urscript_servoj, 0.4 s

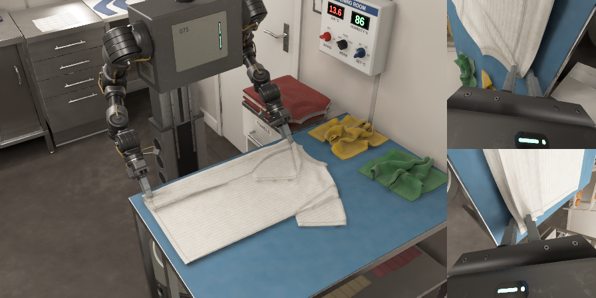R joints -53 -10 20 128 -21 -30 -83, 200 -308 843, 67 -5 -74, 73 -6 68, 20. L joints -49 20 -2 127 0 -35 -73, 247 315 843, 67 -5 -74, -74 5 -67, 20. Torso joints 872. Base. Camera 1455 -796 1959, -68 45 -58, 57 82 -4
servoj([-0.9256, -0.1670, 0.3542, 2.2312, -0.3696, -0.5208, -1.4529]) # right
rq_move(209) # right
servoj([-0.8572, 0.3518, -0.0335, 2.2182, -0.0064, -0.6129, -1.2705]) # left
rq_move(208) # left
set_torso([0.872])
set_base([0.000, 0.000, 0.0000])

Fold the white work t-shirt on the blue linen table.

servoj([-0.9405, -0.1657, 0.3554, 2.2384, -0.3738, -0.5221, -1.4458]) # right
rq_move(178) # right
servoj([-0.8695, 0.3507, -0.0318, 2.2310, -0.0039, -0.6222, -1.2737]) # left
rq_move(179) # left
set_base([0.000, 0.000, 0.0003])
